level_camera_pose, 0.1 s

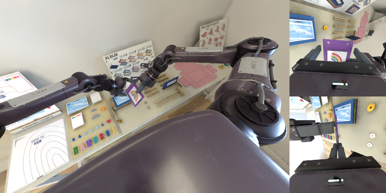R -39 504 350, -61 71 -36, 61 70 36, 5. L -102 521 385, 62 70 36, 60 -72 35, 110. Base. Head -31 58. Camera 702, 0 85 53, 100 0 0
R490626338439571464561570536005 L474630346562570536560428535110 B500500500 E500500

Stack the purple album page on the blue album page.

R490626338439571464561570536000 L476632347563569536560428535088
